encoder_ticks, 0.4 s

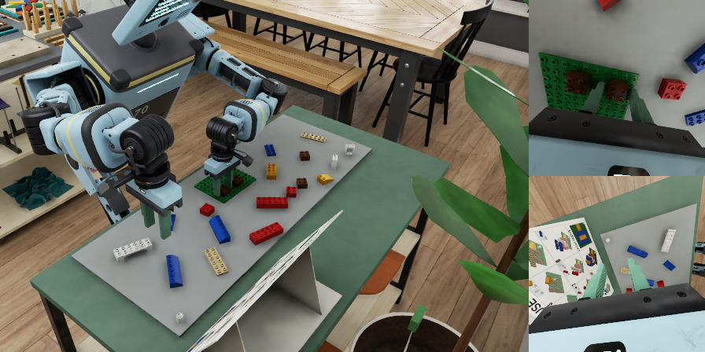R joints 141 40 -96 48 97 -107 -78, 620 -435 289, -2 0 -100, -100 7 2, 39. L joints 102 11 -83 100 73 -97 84, 434 -15 35, -1 0 -100, -4 -100 0, 43. Torso joints 366. Base. Camera 1175 -880 938, -45 66 -60, 81 59 4
3650,2508,952,2595,3153,832,1157,39,3207,2179,1109,3188,2884,948,3007,43,366,0,0,2048

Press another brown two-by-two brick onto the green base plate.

3650,2508,952,2595,3153,832,1157,39,3233,2186,1141,3196,2916,915,3020,54,366,0,0,2048
